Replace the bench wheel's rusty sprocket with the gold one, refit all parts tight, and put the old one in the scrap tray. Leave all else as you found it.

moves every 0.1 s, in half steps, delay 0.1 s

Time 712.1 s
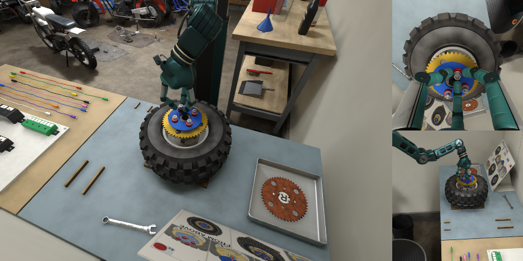C550 R488597358500600501592499538023t500480652i518510652m483510652e505550430

R499500502498398499500
R497500500497422500500
R500500500498450499500
R500500500500472500500
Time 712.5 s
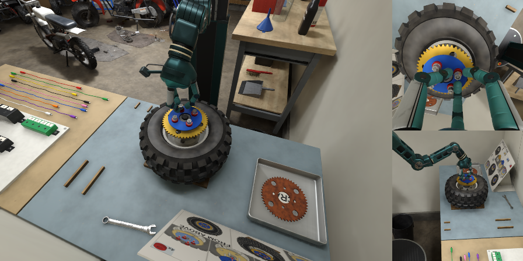C550 R488597358500600500544500590024t500480653i518510653m483510652e502556438

R500502500500486500500
hold
R499500502
hold
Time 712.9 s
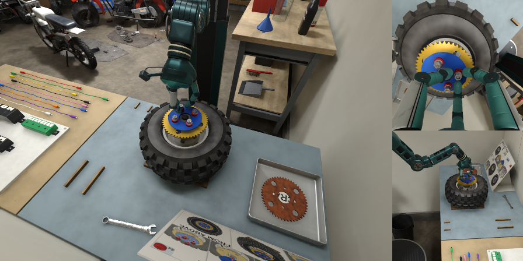C550 R488597358500600500531500595024t500480653i518510653m483510652e501556439

hold
R500500500500502500500t500503500i497498500m502499500
R502500501500504500500t500505500i495497500m504498500
R503500500500504500500t500505500m504498500
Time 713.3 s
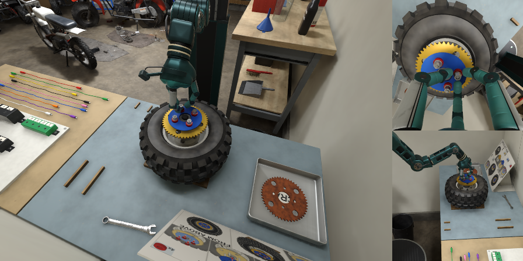C550 R488597358500600500532500595023t500481653i517510653m483510652e501556439

R500500500500504500500t500505500i495497500m504497500
R500500500500504500500t500505500i495497500m504497500
R500500500500506500500t500505500i495497500m504497500
R500500500500514500500t500501500i498499499m501499500
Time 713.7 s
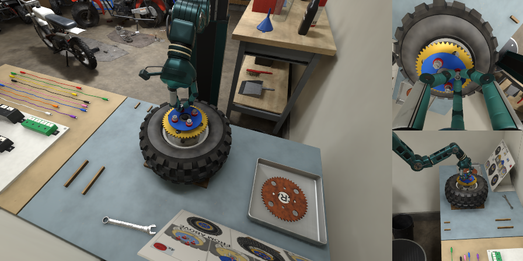C550 R488597358500600500535500594011t500486653i512507653m488507653e501556439

R500502500500526500500t500508495i489494493m509495494
R500502500502558501500t500515491i481489487m518490488
R500502500502592501500
R501500498500606500500t500515492i482489488m517490489
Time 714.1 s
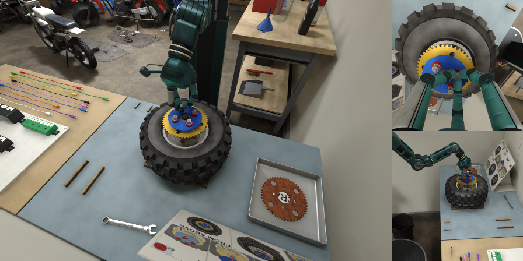C550 R488597359500600500557500582008t500488652i511506652m489506652e503555437

R503498500500608500500t500516491i480488486m520489487
R501498498500610500500t500518490i477487484m521488485
R501500498502610501500t500519489i477486483m522487484
R501498498502608501500
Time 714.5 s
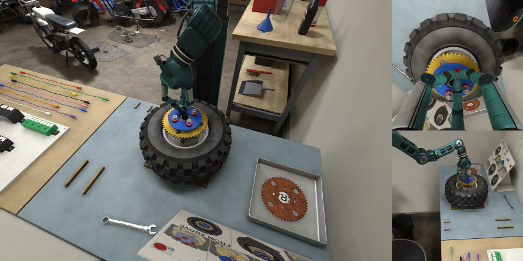C550 R488598359501600500599499515007t500488652i510506652m490506652e506547427

R501498498500604500500
R500498500500580500500
R500498500500550500500
R500498500501528498500t500516491i480488486m519489487
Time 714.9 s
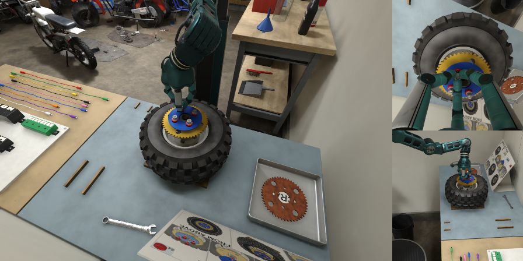C550 R488598359500600500583500444007t500488652i510506652m490506651e505532414

R500498500501514498500t500514493i482489489m516490490
R500498500500506500500t500513493i483490490m515491491
hold
Ri483490489
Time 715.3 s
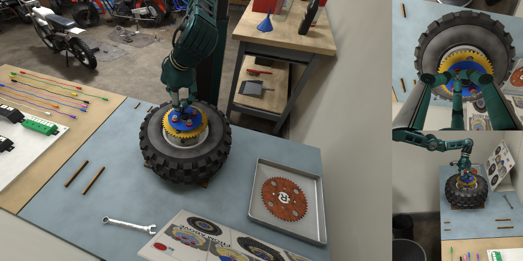C550 R488597359500600500574500433008t500488652i511506652m490506652e504527411

hold
Rt500510495i487492492m512493493
R500498500500496500500t500503499i495497498m504497498
R501500498500490500500t500499500i501500500m499500500
R501500498500480500500t500499500m499501500
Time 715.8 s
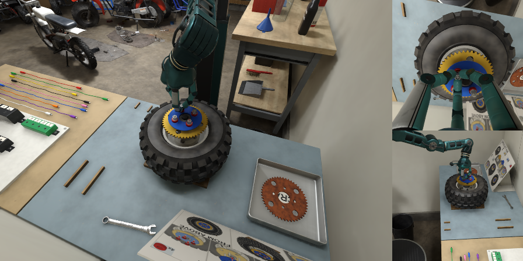C550 R488597359500600500576500435009t500487653i511506653m489506652e504527412

R500500500500464500500t500499499i501501499m498501499
R500502500500434500500t500498499i502501499
R500502500498408499500t500495500i506503500m495503500
R502500501500396500500t500494500i506503500
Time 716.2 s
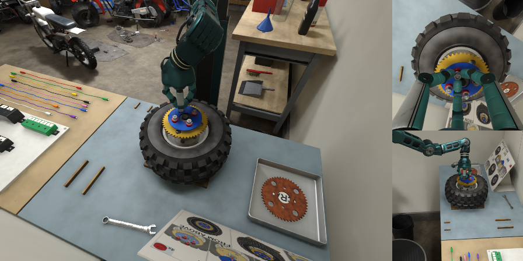C550 R488598358500600500595500468014t500484652i513508652m487507651e505536417

R500500503500394500500i504502500
R499500502500394500500t500499500
R499500502500392500500
R499500502500392500500
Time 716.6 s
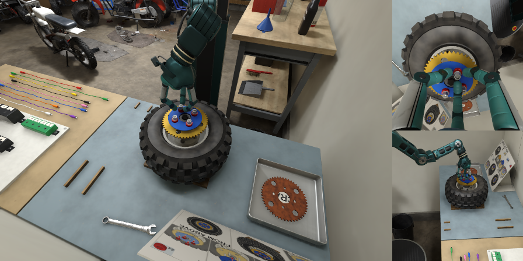C550 R488597358500600501588499547024t500480652i518510652m483510652e506550430

R499502502498398499500i499500500
R497500500498424499500
R499500502498452499500
R500500500500472500500
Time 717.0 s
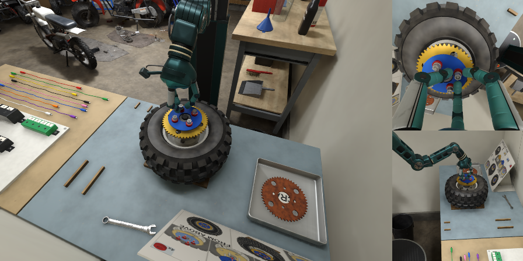C550 R488597358500600500541500591024t500480652i517510652m483510652e502556438

R500502500500486500500
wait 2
R500500500500500500500
hold
Rt500503500i498499500m502499500
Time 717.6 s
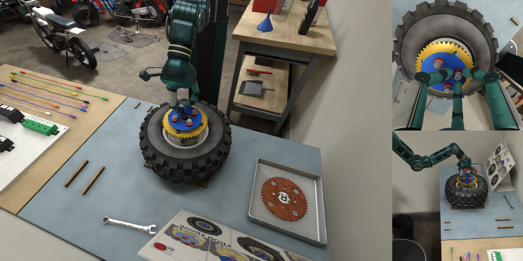C550 R488598358500600500531500595023t500480652i517510652m483510652e501556439

R500498500500502500500t500505500i496498500m504498500
R500498500500504500500t500505500i496498500
R500500500500504500500t500505500i496498500m504498500
R500500500500504500500t500505500i496498500m504498500
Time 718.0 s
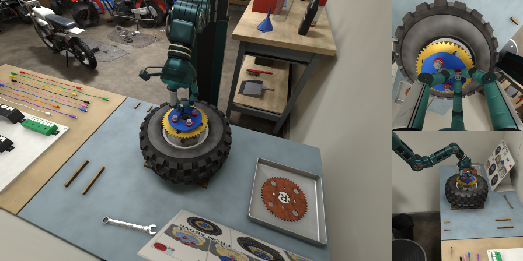C550 R488597358500600500533500594015t500485652i514508652m486508652e501556439

R500500500500504500500t500505500i496498500m504498500
R500500500500506500500t500501499i498499499m501499499
R500500503500512500500t500508495i490494493m510494494
R500502503500526500500t500515491i481489487m518490488
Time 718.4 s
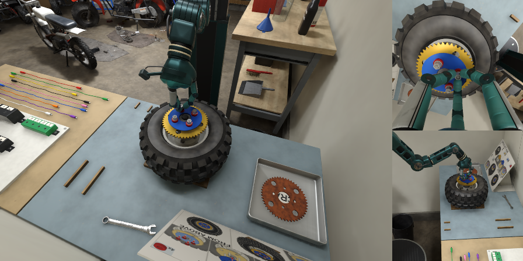C550 R488597358500600500537500593011t500487653i512507653m488507653e501556438

R500500500501560498500t500520489i477487484m523487484
R502498501503592500500t500519489
R502498501502606501500
R503498500500608503500i479488486
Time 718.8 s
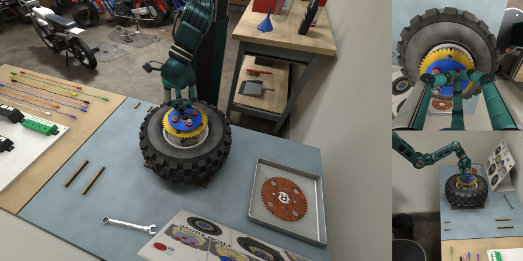C550 R488598359501600501579499562007t500489652i510506651m489506651e504554435

R503498500500608503500
R501498498500610500500
R501498498500610500500
R501498498502604501500
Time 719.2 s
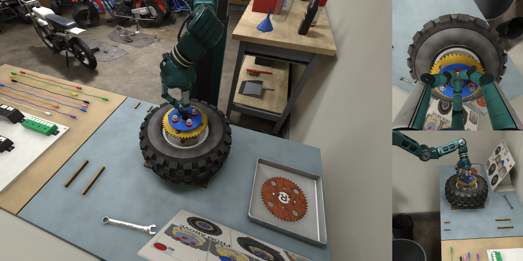C550 R488598359501600500599499483007t500489652i510506651m490506651e506544423

R501498498503580500500
R500498500501552498500
R500496500500528500500
R500496500500514500500
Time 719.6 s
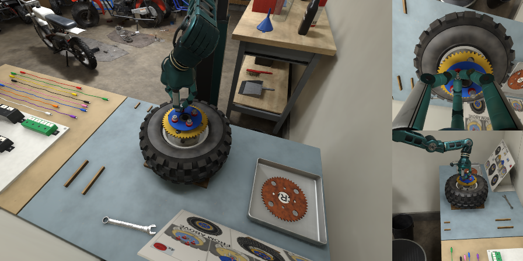C550 R488598359500600500577500436007t500489652i511506651m490506651e504529412

hold
hold
hold
hold
R501496498
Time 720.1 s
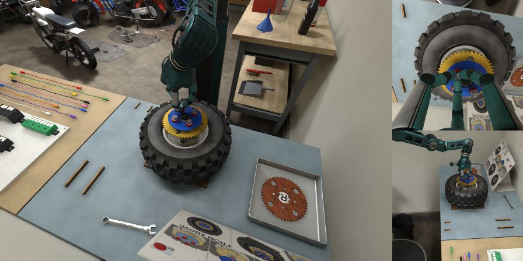C550 R488598359500600500574500433007t500489652i511506651m490506651e504526411

Ri479487485m520487485
hold
hold
R501496498500496500500t500509495i489493494m511493494
R501496498500490500500t500501500i499500500m501500500
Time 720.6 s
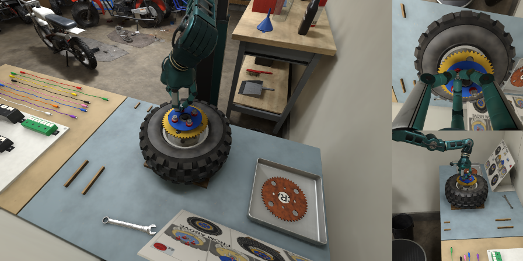C550 R488598359500600501574500433007t500489652i511506651m490506651e504526411

R501496498498480499500t500499500i501500500m499500500
R500498500498464499500t500499499i501501499m499501499
R500500500500434500500t500499499i501501499m498501499
R500502500500408500500t500498499i502501499m497502500
